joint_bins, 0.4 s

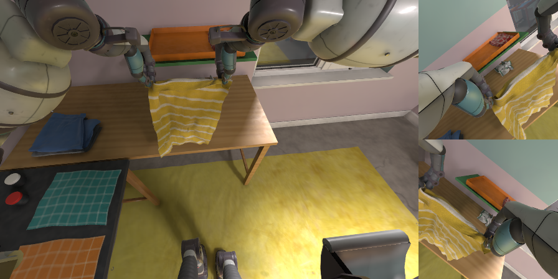R joints 103 53 -81 135 60 -84 73, 544 -96 464, 9 1 -100, 98 18 9, 0, tips 21 53 151, 28 70 154, 6 67 153. L joints 68 46 -40 135 53 -102 54, 549 140 465, 9 -2 -100, -98 18 -9, 0, tips 23 -55 150, 29 -75 154, 6 -71 153. Torso joints 558. Base. Head -6 54. Camera 112 -5 748, 58 -6 -81, -10 -100 0

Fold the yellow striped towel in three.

128 128 128 127 128 129 127 0 128 128 128 128 128 128 128 128 128 128 127 127 127 127 128 127 0 128 128 128 128 128 128 128 128 128 128 105 143 128 128 128
